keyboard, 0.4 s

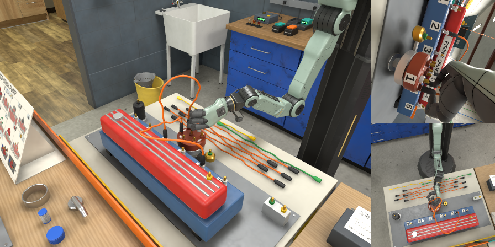R 8 661 926, -89 33 32, -36 -6 -93, 11, tips 22 35 128, 23 77 131, 8 53 88, -14 49 78. Base. Camera 1618, 0 59 81, 100 1 0

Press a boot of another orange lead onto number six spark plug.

> d52 r21 w31 k3 e4 l5 x1 middle 0 0 1 ring 0 -1 2
